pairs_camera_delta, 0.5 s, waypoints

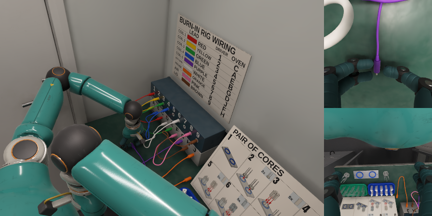R -138 238 503, -5 76 65, -52 -57 63, 126, tips 0 -75 146, 12 74 147, -12 74 147. L -130 166 1061, -9 67 74, -83 35 -42, 15, tips 0 17 130, 12 -16 131, -12 -16 131. Base. Camera 840, 6 -76 -64

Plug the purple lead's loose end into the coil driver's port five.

R: position x=+0 y=+0 z=+0 | L: position x=+0 y=+17 z=+19 rotation rx=-0.1 ry=-0.2 rz=-0.6 grip=+2 thumb thumb_x=+0 thumb_y=+1 thumb_z=+0 index index_x=+0 index_y=-1 index_z=+0 middle middle_x=+0 middle_y=+0 middle_z=+0 | base forward=+0 left=+0 turn_left=+0.0
